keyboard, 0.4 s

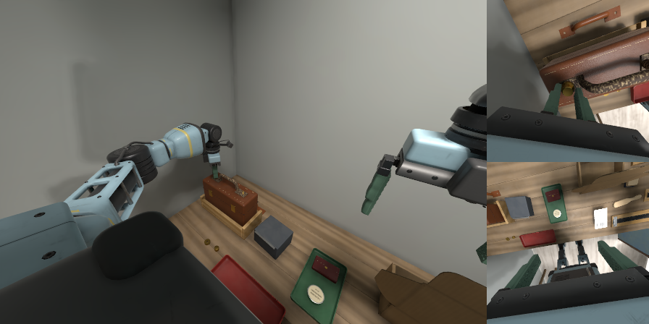R 242 188 145, 0 100 0, 78 0 -62, 110. L -135 446 639, 0 100 0, 29 0 -96, 26. Base. Camera 657, 0 51 86, 100 0 0

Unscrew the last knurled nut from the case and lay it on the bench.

L> e49
